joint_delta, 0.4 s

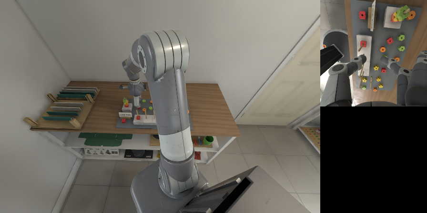R joints 15 21 8 106 -20 63 10, 569 -76 176, 0 0 -100, 84 -54 0, 40, tips 0 -33 176, 30 123 159, 0 30 178, -30 119 162. Torso joints 702. Base. Head -33 49. Camera 5 114 789, 55 -36 -75, -55 -84 0

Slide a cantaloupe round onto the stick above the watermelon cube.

R529602496457505428488501t500500500i500501498m500500500r500507494 B500500500 E500500
